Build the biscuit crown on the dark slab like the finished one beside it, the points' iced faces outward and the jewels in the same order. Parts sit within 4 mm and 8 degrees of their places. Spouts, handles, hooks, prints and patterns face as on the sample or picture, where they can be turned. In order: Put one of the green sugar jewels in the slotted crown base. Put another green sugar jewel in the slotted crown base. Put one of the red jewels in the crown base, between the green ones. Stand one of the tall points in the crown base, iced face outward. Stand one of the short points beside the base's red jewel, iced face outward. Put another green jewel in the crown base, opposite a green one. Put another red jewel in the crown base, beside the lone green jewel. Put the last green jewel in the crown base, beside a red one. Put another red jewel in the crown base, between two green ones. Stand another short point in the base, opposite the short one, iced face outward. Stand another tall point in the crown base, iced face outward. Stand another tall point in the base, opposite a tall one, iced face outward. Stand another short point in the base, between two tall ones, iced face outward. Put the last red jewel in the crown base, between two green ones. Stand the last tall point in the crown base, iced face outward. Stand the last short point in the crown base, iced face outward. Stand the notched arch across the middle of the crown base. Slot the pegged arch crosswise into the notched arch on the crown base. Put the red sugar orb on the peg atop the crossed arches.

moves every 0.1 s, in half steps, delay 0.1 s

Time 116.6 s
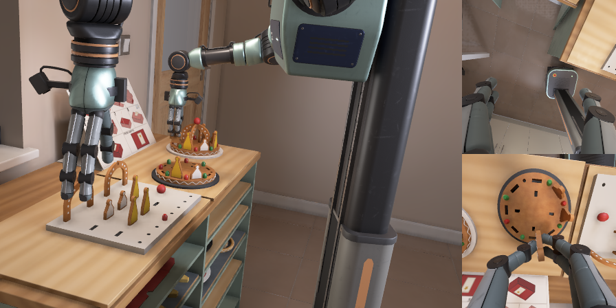C516 R462599636501600497489497401003t500491645i512510647m488511646e537520622 L457556407500600500501500600126t500575645i512426647m488426647e498435379

R504540545501458502500
R504550539499458503500
R503554537501458502500
R504554533501462502500
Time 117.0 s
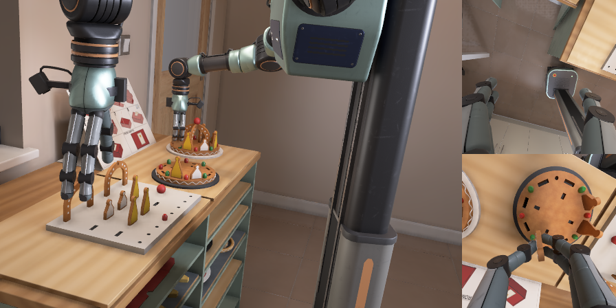C516 R463607647502600497518496402003t500491645i512510647m488511646e532526618 L457556407500600500501500600126t500575645i512426647m488426647e498435379

R505554530500462500500
R502542523500470500500
R501532515501480502500
R503520507503490501500
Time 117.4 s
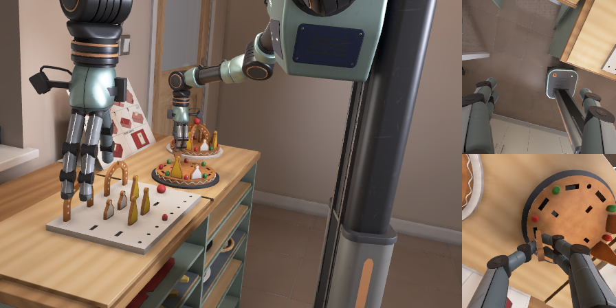C516 R463618653502600496542496409003t500491645i512510647m488511646e523531613 L457556407500600500501500600126t500575645i512426647m488426647e498435379

R503510501
R502502499500498500500
hold
R502496499500500500500
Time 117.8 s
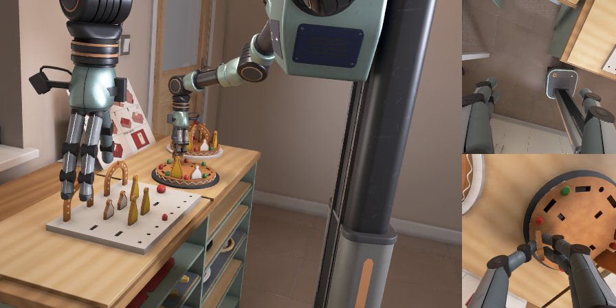C516 R463621654502600497547496412003t500491645i512510647m488511646e520532611 L457556407500600500501500600126t500575645i512426647m488426647e498435378

hold
hold
R504498499
hold
R503500501498504501500
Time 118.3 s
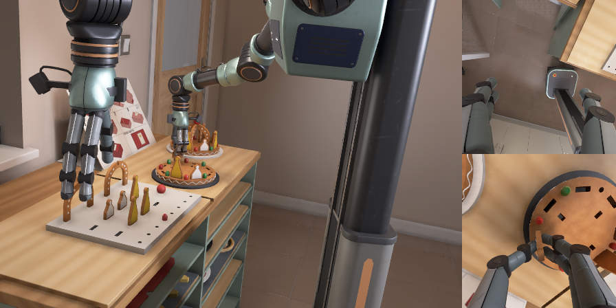C516 R463621654502600497547496412003t500491645i512510647m488511646e520532611 L457556407500600500501500600126t500575645i512426647m488426647e498435378

R501502502497508499500
R498502501497508499500
R499502498
R502504499
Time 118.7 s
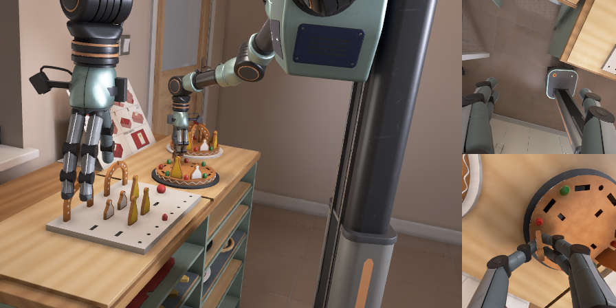C516 R463622654502600495543495410003t500491645i512510647m488511646e518532610 L457556407500600500501500600126t500575645i512426647m488426647e498435378

R502506499
R502506499
R504506499
R504508499500500500500t500511495m500490495
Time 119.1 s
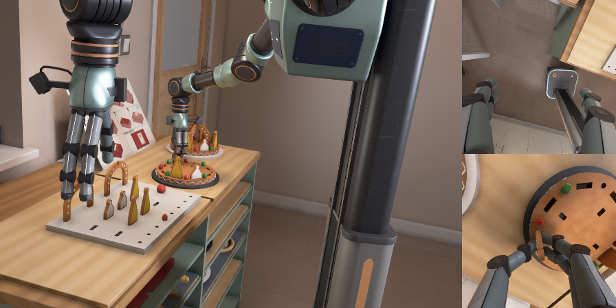C516 R463623654502600495543494410003t500491645i512510647m488511646e516532610 L457556407500600500501500600126t500575645i512426647m488426647e498435378

R502510499
R502498499
hold
hold
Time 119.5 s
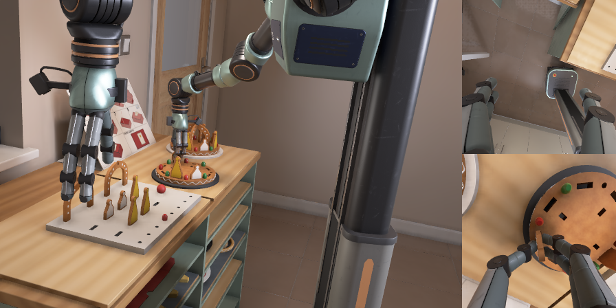C516 R463623654502600495543494410003t500491645i512510647m488511646e515532609 L457556407500600500501500600126t500575645i512426647m488426647e498435379

hold
hold
hold
R502494499
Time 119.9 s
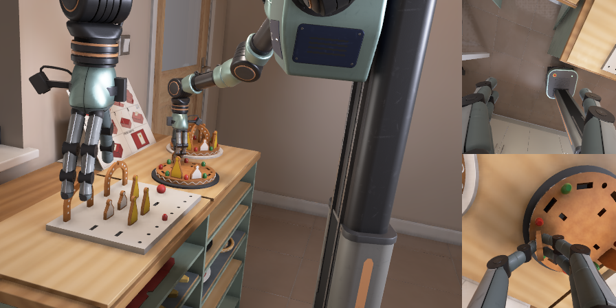C516 R463624654502600495543494410003t500491645i512510647m488511646e516532610 L457556407500600500501500600126t500575645i512426647m488426647e498435379

R502490499
R502488499
R504488499
R503490497
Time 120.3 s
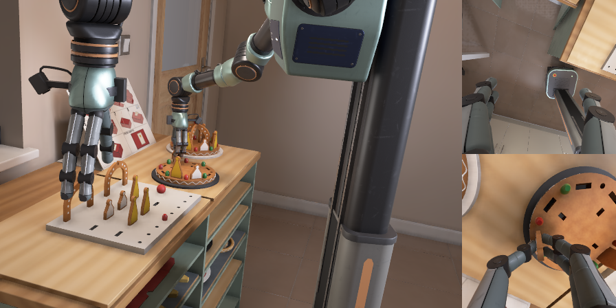C516 R462622654502600495543494410003t500491645i512510647m488511646e517532610 L457556407500600500501500600126t500575645i512426647m488426647e498435378

hold
hold
hold
hold
hold
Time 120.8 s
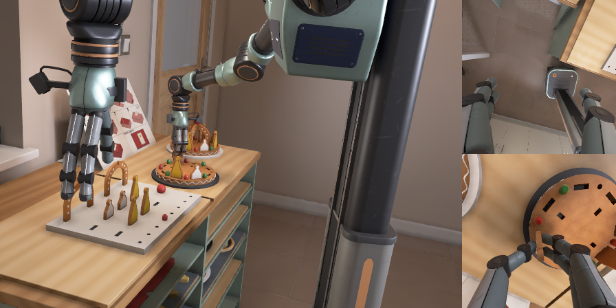C516 R463621654502600495543494410003t500491645i512510647m488511646e518532611 L457556407500600500501500600126t500575645i512426647m488426647e498435378

hold
R503496497
hold
hold
hold
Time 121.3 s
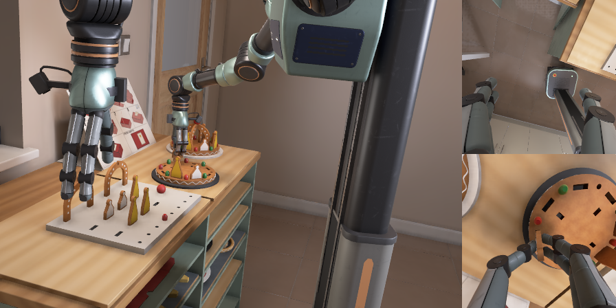C516 R463621654502600495543494410003t500491645i512510647m488511646e519532611 L457556407500600500501500600126t500575645i512426647m488426647e498435378

R502498499501498502500
R503500497501496504500
R505504496501496504500
R503506497
R502506499
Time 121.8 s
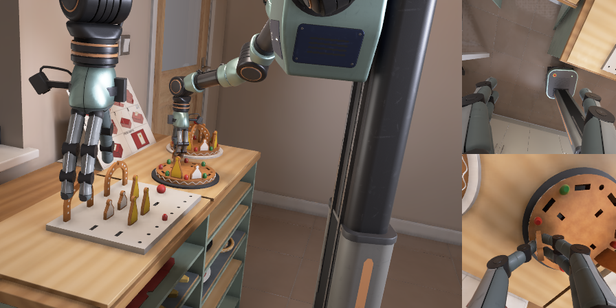C516 R463622654501600495545496411003t500491645i512510647m488511646e520532611 L457556407500600500501500600126t500575645i512426647m488426647e498435378

R502506499
R502508499
R501508497m500491497
R501508497
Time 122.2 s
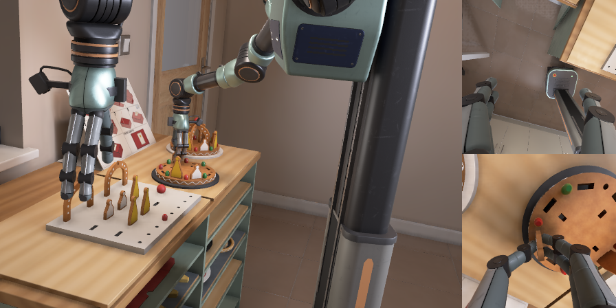C516 R463624654501600495545496411003t500491645i512510647m488511646e519533610 L457556407500600500501500600126t500575645i512426647m488426647e498435379

R501508497
hold
R501500497
hold
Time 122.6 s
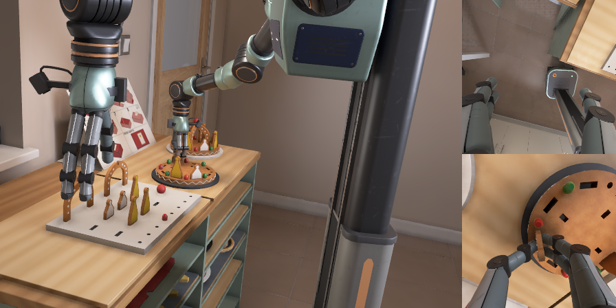C516 R463626654501600495545496411003t500491645i512510647m488511646e517533609 L457556407500600500501500600126t500575645i512426647m488426647e498435379

hold
Rt500506498i500495498m500495498
R502500499t500501500i500499500m500500501
Rt500499500i500502500m500502500
Rt500497500i500503500m500503500
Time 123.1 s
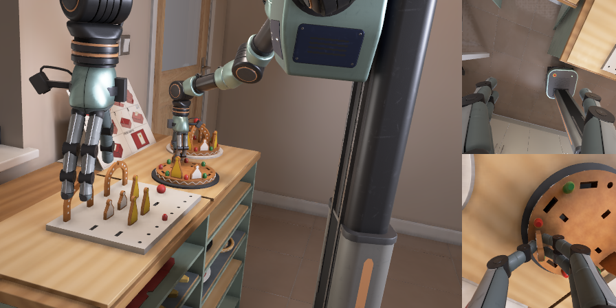C516 R463626654501600495545496411004t500490646i512511647m488512647e517533609 L457556407500600500501500600126t500575645i512426647m488426647e498435379

Rt500496499i500504499m500504499
Rt500491500i500508500m500508500
Rt500485500i500513500m500513500
Rm500510500
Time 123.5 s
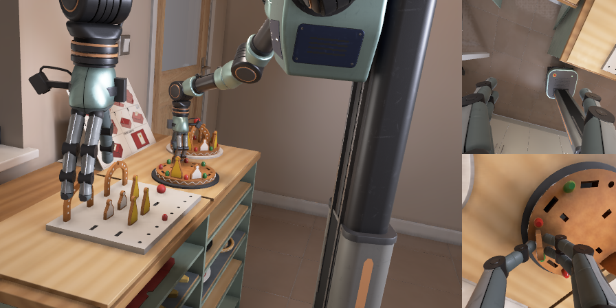C516 R463626654500600495545496411013t500486645i512515646m488516646e517533609 L457556407500600500501500600126t500575645i512426647m488426647e498435378

hold
hold
hold
hold
hold
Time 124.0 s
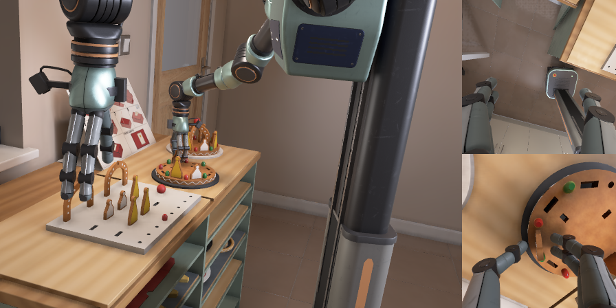C516 R463626654501600495545496411036t500473646i512526647m488526646e517533609 L457556407500600500501500600126t500575645i512426647m488426647e498435378

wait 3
R502492499
R503484497
R502466493501498502500
R498446484501494502500
R493430464500488500500
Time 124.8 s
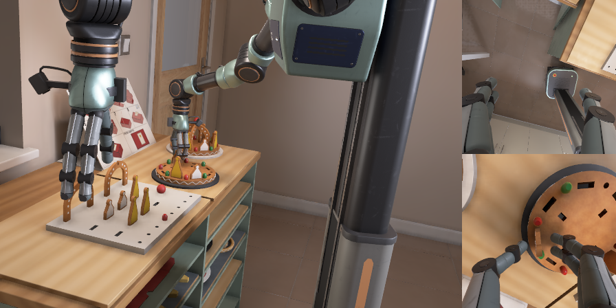C516 R463623653500600496545496411036t500473646i512526647m488526646e520533611 L457556407500600500501500600126t500575645i512426647m488426647e498435378

R489426442500480500500
R485434420501474502500
R479450403501472502500
R475472394501472502500
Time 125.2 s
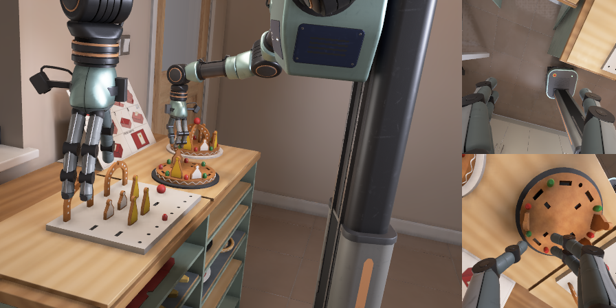C516 R460609643500600497556497417036t500473646i512526647m488526646e531528616 L457556407500600500501500600126t500575645i512426647m488426647e498435379

R472486386500472500500
R474496386500472500500
R474498384501470502500
R474498386501470502500
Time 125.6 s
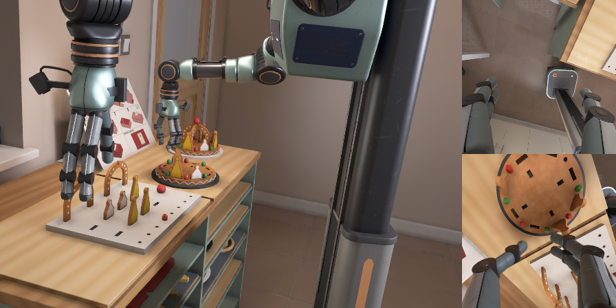C516 R455606620500600498572498430036t500473646i512526647m488526646e533535611 L457556407500600500501500600126t500575645i512426647m488426647e498435379

R474496384501470502500
R473498382500472500500
R474498384502472499500
R474502386502472499500
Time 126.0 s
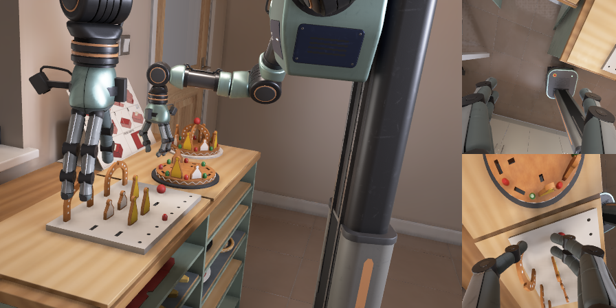C516 R449606597500600498585499447036t500473646i512526647m488526646e529547596 L457556407500600500501500600126t500575645i512426647m488426647e498435379

R475506388501472502500
R478512401501474502500
R483518421500480500500
R488518445500486500500
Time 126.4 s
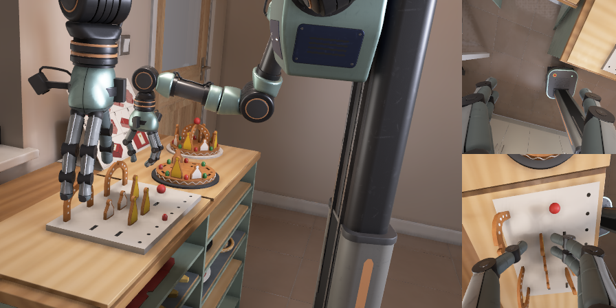C516 R444607574500600500593500464036t500473646i512526647m488526646e523556574 L457556407500600500501500600126t500575645i512426647m488426647e498435379

R495514474500492500500
R500508494
R503504501
R503500501
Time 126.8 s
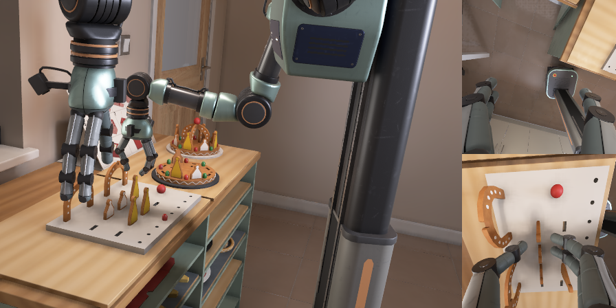C516 R442610566500600500596500471036t500473646i512526647m488526646e521558566 L457556407500600500501500600126t500575645i512426647m488426647e498435378

hold
hold
hold
hold
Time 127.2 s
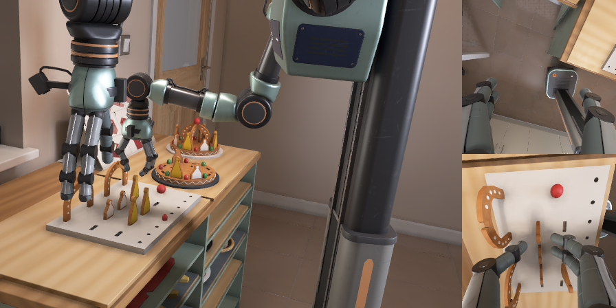C516 R442611566500600500596500471036t500473646i512526647m488526646e521558566 L457556407500600500501500600126t500575645i512426647m488426647e498435378

hold
R501500504
R502500506
R501498504
hold
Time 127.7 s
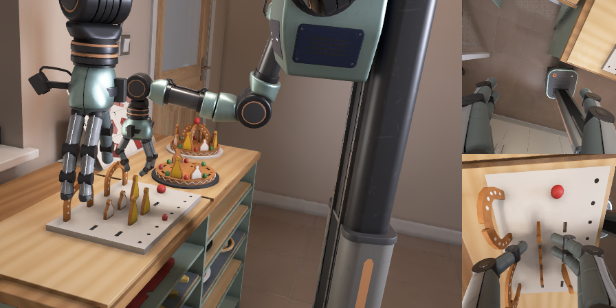C516 R442611567500600500596500471036t500473646i512526647m488526646e521558566 L457556407500600500501500600126t500575645i512426647m488426647e498435378

hold
R503510501t500505500i500495500m500495500
R503522501
R501540502t500505500i500495500
R501552504t500505500i500495500m500495500
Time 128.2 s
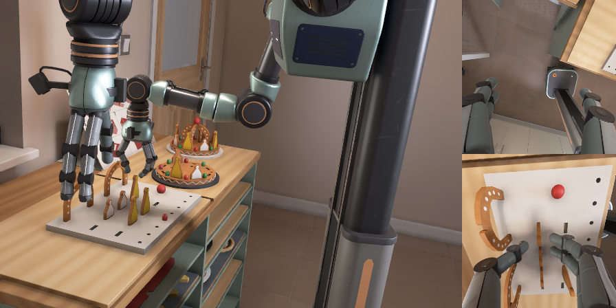C516 R442613567500600500596500471030t500476646i512523647m488523646e521558566 L457556407500600500501500600126t500575645i512426647m488426647e498435378

R501552504t500505500i500495500m500495500
R503546501t500505500i500495500
R502530499t500505500i500495500m500495500
R502514499t500505500i500495500m500495500
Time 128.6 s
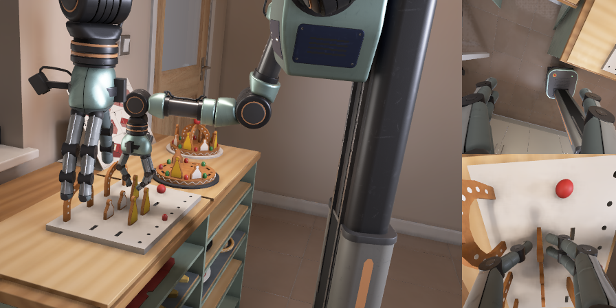C516 R441623567500600500596500471019t500482645i512518647m488518646e521558565 L457556407500600500501500600126t500575645i512426647m488426647e498435378

R500504500501500502500t500505500i500495500
Rt500505500i500495500m500495500
Rt500505500i500495500m500495500
R503498501t500505500i500495500m500495500
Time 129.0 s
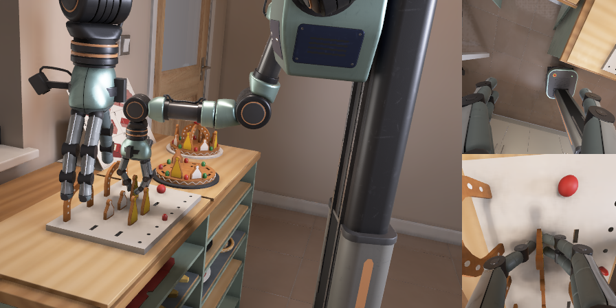C516 R441626567500600500596500471008t500487645i512512647m488513646e521558564 L457556407500600500501500600126t500575645i512426647m488426647e498435378

Rt500501500i500499500m500499500
R503498501t500505497i500496498m500497498
R503492501t500509495i500493496m500493497
R503480501t500512494i500491496m500491496
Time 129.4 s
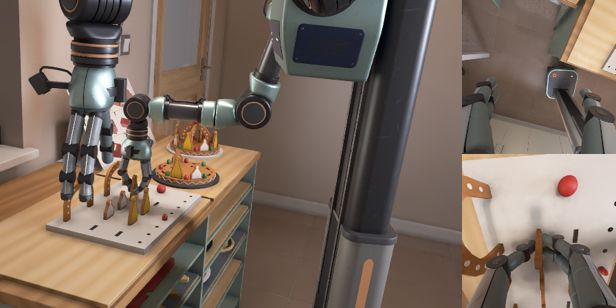C516 R441625567500600500596500471005t500489646i512511647m488511647e521558564 L457556407500600500501500600126t500575645i512426647m488426647e498435378

R501462504500502500500i500491496
R502448506500506500500
R504444511500514500500
R505452519500522500500
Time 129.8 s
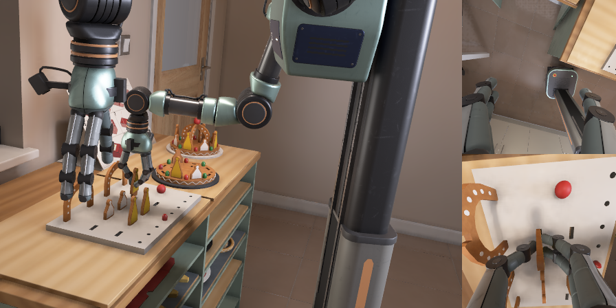C516 R441619568500600500595500469003t500490645i512510646m488511646e521558565 L457556407500600500501500600126t500575645i512426647m488426647e498435378

R505466526500532500500
R507476529500538500500
R507482531500540500500
R507482531500540500500
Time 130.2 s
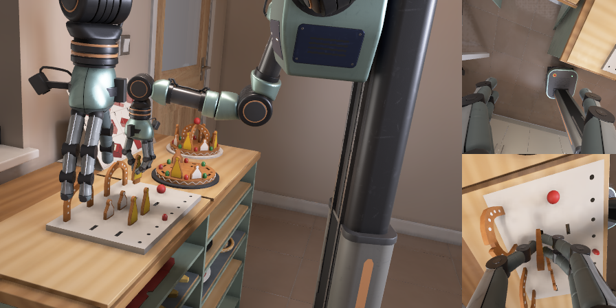C516 R442611572499600500587501450003t500490645i512510646m488511646e522557571 L457556407500600500501500600126t500575645i512426647m488426647e498435378

R507482531500542500500
R506484532500540500500
R506488534500540500500
R506492534498540501500
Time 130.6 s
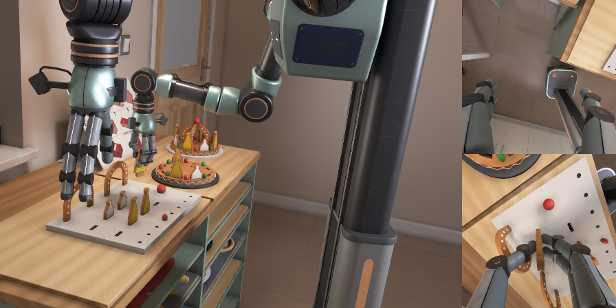C516 R443608579500600501569501427003t500490645i512510646m488511646e523555577 L457556407500600500501500600126t500575645i512426647m488426647e498435378

R506496534499542503500
R507498536501542502500
R509500535500540500500
R509500535500540500500
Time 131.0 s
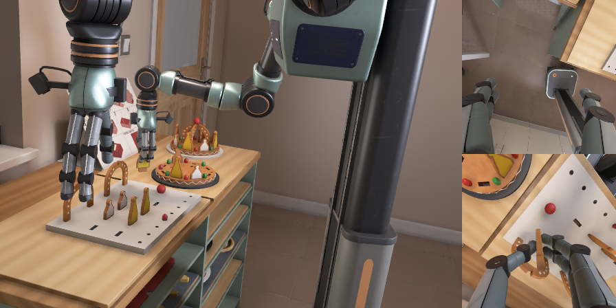C516 R444607586499600500545501411003t500490645i512510646m488511646e525553584 L457556407500600500501500600126t500575645i512426647m488426647e498435378

R507500536500540500500
R507500536501540502500
R506500534499540503500
R509498535498540501500
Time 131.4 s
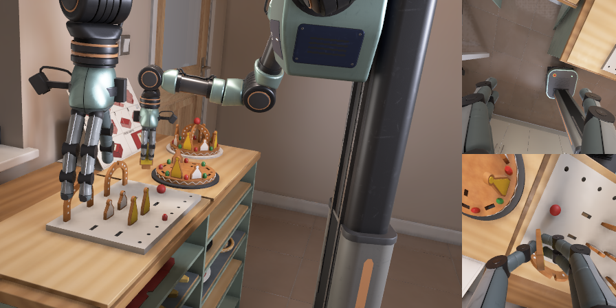C516 R445608593499600501517501401003t500490645i512510646m488511646e526550590 L457556407500600500501500600126t500575645i512426647m488426647e498435378

R509498535500540500500
R507498536500542500500
R507500536501542502500
R506500534499540503500
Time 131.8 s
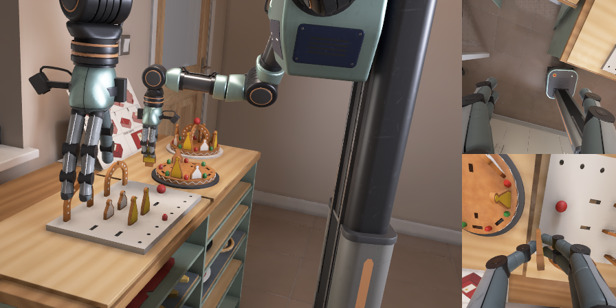C516 R447608600499600501488500401003t500490645i512510646m488511646e527547596 L457556407500600500501500600126t500575645i512426647m488426647e498435378

R508500533498540501500
R508498533500540500500
R507498536500540500500
R507498536501540502500
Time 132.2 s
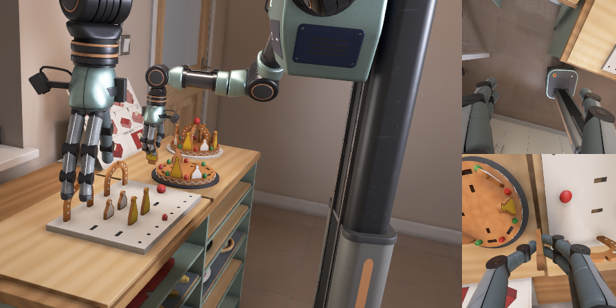C516 R448608607498600500460500409003t500490645i512510646m488511646e528544600 L457556407500600500501500600126t500575645i512426647m488426647e498435378

R507500536499542503500
R508500533498540501500
R508500533498540501500
R507498536501540502500
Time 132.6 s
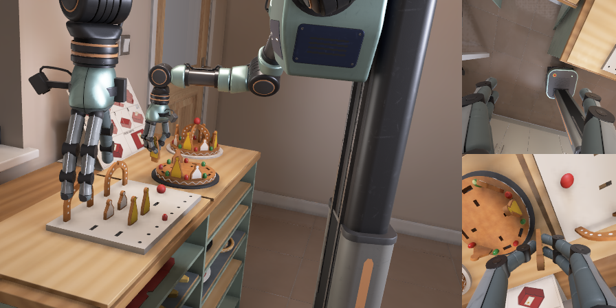C516 R449608614498600500435499424003t500490645i512510646m488511646e529541604 L457556407500600500501500600126t500575645i512426647m488426647e498435378

R509498535500540500500
R507498536500542500500
R506500532499540503500
R506500534499540503500
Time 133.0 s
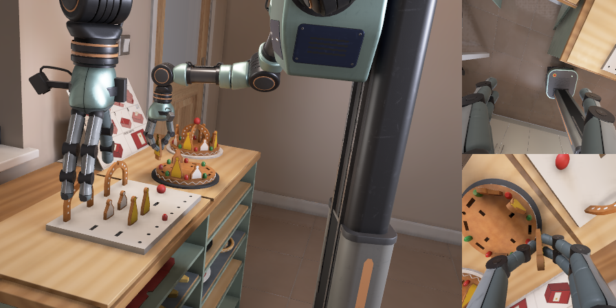C516 R450609622498600501416498446003t500490645i512510646m488511646e529538607 L457556407500600500501500600126t500575645i512426647m488426647e498435378

R508502533498540501500
R507504531500540500500
R507508531501540502500
R507512529501540502500
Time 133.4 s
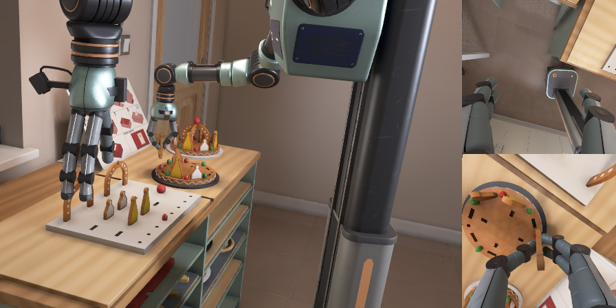C516 R451609629497600501404497472003t500490645i512510646m488511646e529536610 L457556407500600500501500600126t500575645i512426647m488426647e498435378

R509516529498540501500
R506516528498540501500
R506516528498540501500
R506516528501538502500
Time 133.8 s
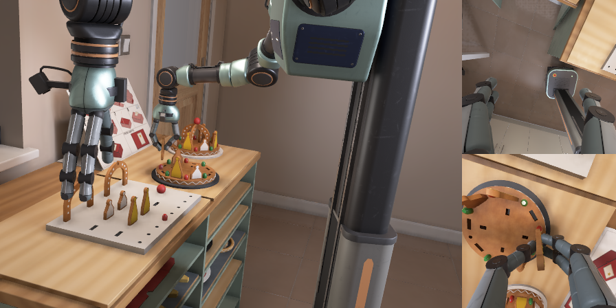C516 R452613635497600501400497501003t500490645i512510646m488511646e527535610 L457556407500600500501500600126t500575645i512426647m488426647e498435378

R507518525501536502500
R505518519500530500500t500510496m500491496
R502514512500518500500
R502510506500508500500
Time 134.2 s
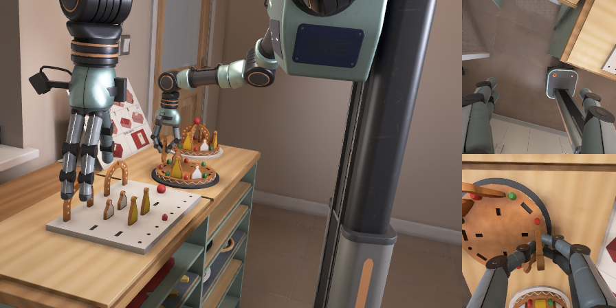C516 R453617640496600501404496526003t500490645i512510646m488511646e525536609 L457556407500600500501500600126t500575645i512426647m488426647e498435378

R503506501
R502502499501502502500
hold
hold
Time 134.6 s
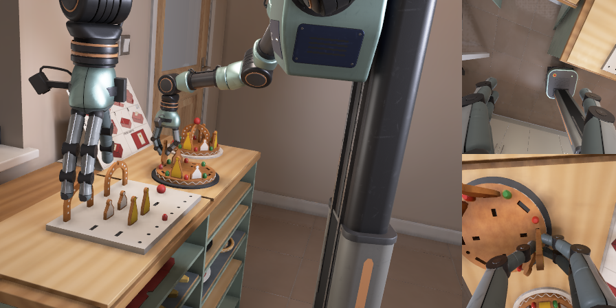C516 R452619641496600501405496530003t500490645i512510646m488510646e524536608 L457556407500600500501500600126t500575645i512426647m488426647e498435378

hold
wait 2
R503496497
hold
hold
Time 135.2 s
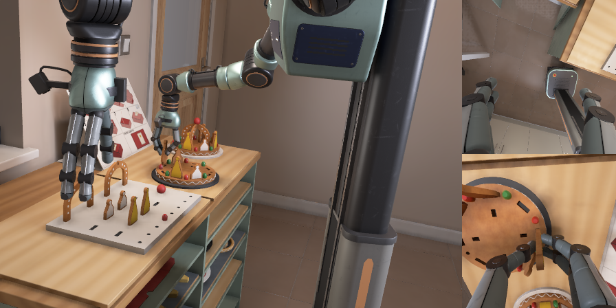C516 R453619641496600502405496530003t500490645i512510646m488510646e524536608 L457556407500600500501500600126t500575645i512426647m488426647e498435378

R502498499
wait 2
R502502499501498497500
R502504499500496496500
R502506499
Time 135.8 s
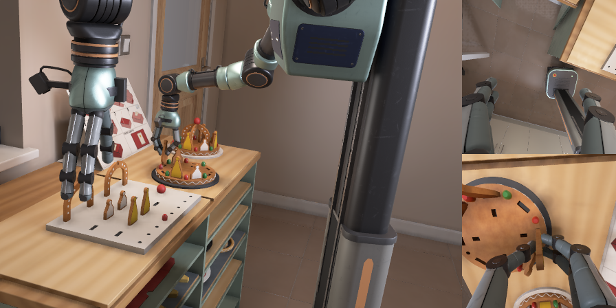C516 R453619641497600502405496530003t500490645i512510646m488510646e524536608 L457556407500600500501500600126t500575645i512426647m488426647e498435378

R502506499
R502508499
R502508499
R502508499
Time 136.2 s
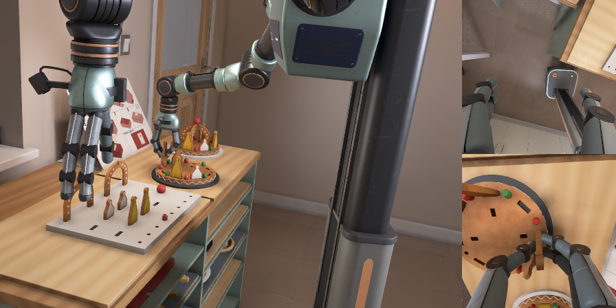C516 R453621641498600502404498528003t500490645i512510646m488510646e522537607 L457556407500600500501500600126t500575645i512426647m488426647e498435378

R502506499
R502506499
R504508499
hold
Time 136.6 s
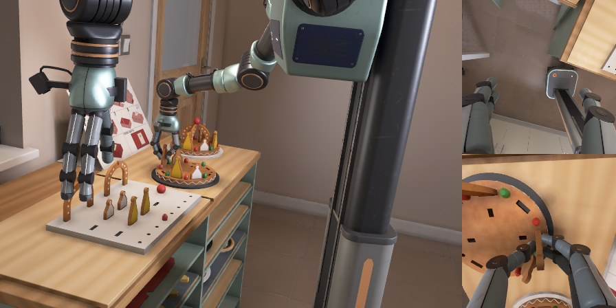C516 R453623641498600502404498528003t500490645i512510646m488510646e521538606 L457556407500600500501500600126t500575645i512426647m488426647e498435378

hold
hold
R502498499t500505498i500495498m500495498
Rt500500501i500499500m500499500
